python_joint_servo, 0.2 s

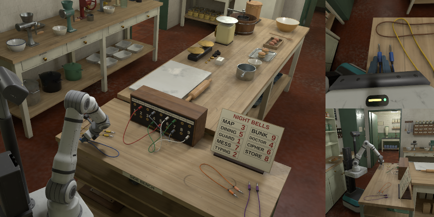R joints -37 26 117 57 48 -126, 357 400 35, -32 54 -78, 87 49 -1, 13. Torso joints 390. Base. Camera -282 -1109 1297, 53 65 -54, 80 -60 6
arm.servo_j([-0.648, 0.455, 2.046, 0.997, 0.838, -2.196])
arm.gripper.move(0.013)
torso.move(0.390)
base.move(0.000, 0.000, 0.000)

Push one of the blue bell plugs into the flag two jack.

arm.servo_j([-0.654, 0.406, 2.027, 0.906, 0.748, -1.958])
arm.gripper.move(0.000)
